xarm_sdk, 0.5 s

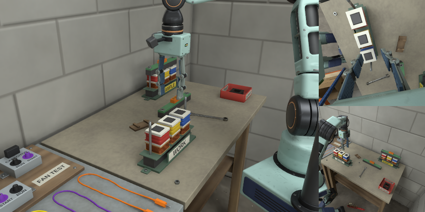R 390 196 197, 1 1 -100, 91 41 1, 55. Base. Camera -319 717 530, 76 -51 -40, -56 -83 0
arm.set_servo_cartesian([389.6, 196.1, 196.7, 179.2, 0.0, 114.1])
arm.set_gripper_position(339)
base.move(0.0, 0.0, 0.0)

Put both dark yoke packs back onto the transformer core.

arm.set_servo_cartesian([486.3, 114.1, 189.8, 179.4, 0.2, 114.1])
arm.set_gripper_position(320)
base.move(-0.1, 0.0, 0.0)
